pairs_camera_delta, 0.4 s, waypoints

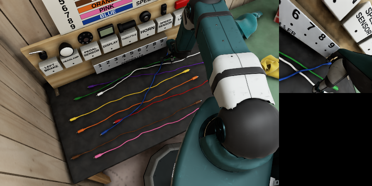R 170 -215 1160, 9 35 93, -15 -92 36, 61, tips 15 -5 124, 15 98 125, 6 44 75. Base. Camera 990, -4 -44 -90

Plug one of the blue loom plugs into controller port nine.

position x=-8 y=-4 z=+1 rotation rx=-2.2 ry=-4.1 rz=+16.5 thumb thumb_x=+1 thumb_y=+1 thumb_z=+0 index index_x=+0 index_y=+0 index_z=+0 | base forward=+0 left=+0 turn_left=+0.0
